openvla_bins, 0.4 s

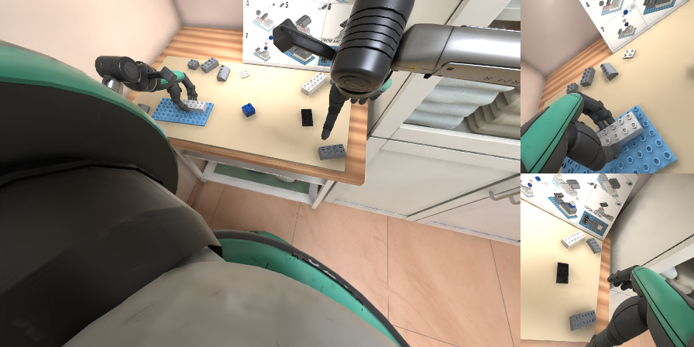R 162 -123 389, 8 44 90, 56 -76 33, 96, tips 15 -12 123, 21 106 124, 4 106 125, -13 107 122, -28 104 102. L -229 -230 608, 17 42 89, -25 89 -38, 27, tips 15 -23 124, 24 -65 126, 5 -65 125, -10 -43 56, -22 -41 51. Base. Camera 465, -8 -44 -89

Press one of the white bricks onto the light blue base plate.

128 128 128 128 128 128 255 128 128 128 128 128 128 128 128 128 128 128 128 128 128 128 128 126 123 128 128 128 89 128 136 129 128 121 129 128 121 129 128 128 128 128 128 128 128 128 128
